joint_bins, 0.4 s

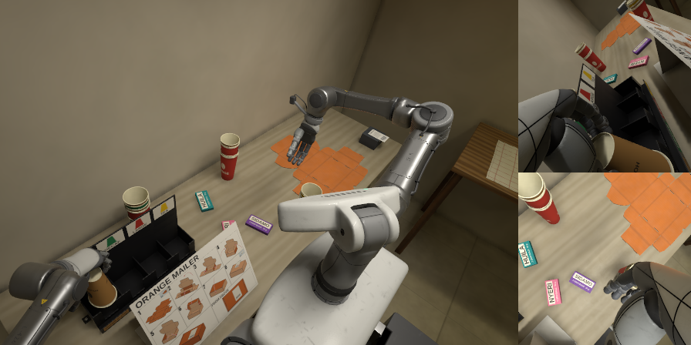R joints 6 112 -17 99 -57 75 -99, 442 -460 441, -8 74 -67, 14 -65 -74, 104, tips 9 -10 133, 25 112 135, 7 113 135, -11 113 131. L joints 46 71 -56 119 81 -43 -22, 594 230 268, 18 -1 -98, -28 96 -6, 45, tips 13 -20 134, 26 -79 135, 7 -82 136, -11 -46 62. Torso joints 883. Base. Camera 22 317 1164, 42 -60 -69, -74 -66 12

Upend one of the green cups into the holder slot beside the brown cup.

157 190 53 158 100 58 106 255 128 128 128 128 128 128 128 128 128 128 128 128 127 120 124 115 126 129 120 74 128 128 128 128 128 128 128 128 128 128 128 128 128 128 128 128
